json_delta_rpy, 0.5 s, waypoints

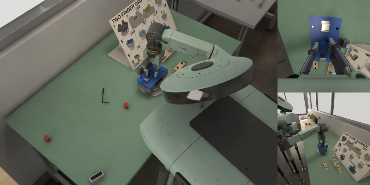R 538 -190 119, 0 1 -100, 96 27 0, 26. Base. Camera -106 454 1173, 45 -39 -80, -65 -76 0

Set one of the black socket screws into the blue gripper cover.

{"arm": {"rotation": {"roll": -0.3, "pitch": -0.4, "yaw": 0.0}, "grip": 0.31}, "base": {"forward": 0.0, "left": -0.2, "turn_left": 0.0}}
